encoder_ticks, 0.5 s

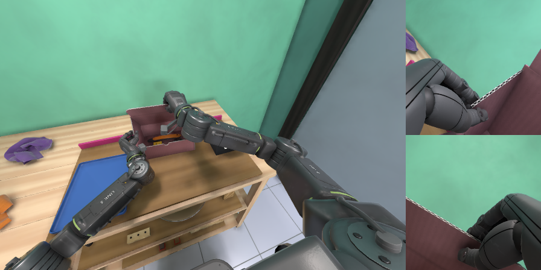R joints 60 34 -59 117 -5 -63 74, 612 -54 260, 76 25 -60, 62 0 79, 1, tips 13 29 104, 17 43 105, 3 41 105, -10 42 102, -23 44 92. L joints 41 24 -61 97 -45 -71 165, 646 95 139, 92 -39 -3, -39 -91 -16, 0, tips 14 -34 104, 16 -45 105, 5 -44 105, -10 -41 101, -23 -40 92. Torso joints 648. Base. Camera 132 -28 525, 70 -25 -67, -33 -94 0
2731,2438,1380,3379,1989,1326,2892,1,13,29,104,17,43,105,3,41,105,-10,42,102,-23,44,92,2514,2321,1359,3147,1532,1239,3928,0,14,-34,104,16,-45,105,5,-44,105,-10,-41,101,-23,-40,92,648,0,0,2048

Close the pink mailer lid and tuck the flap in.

2600,2436,1366,3356,1565,1446,3064,0,16,54,93,16,28,98,4,34,101,-10,35,101,-23,39,91,2513,2326,1359,3154,1541,1243,3922,0,13,-58,92,16,-29,98,4,-37,101,-10,-40,100,-23,-40,92,647,0,0,2048
